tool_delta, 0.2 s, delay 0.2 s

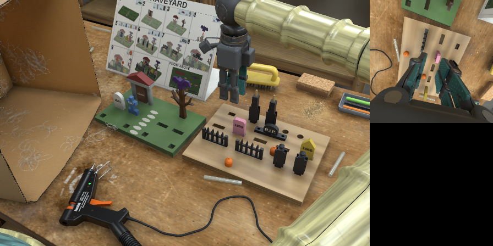R 100 596 802, 2 100 -1, 53 -1 85, 29. Base. Camera 782, -3 66 75, 100 4 0

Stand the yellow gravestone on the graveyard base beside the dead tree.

R398516514501501498500
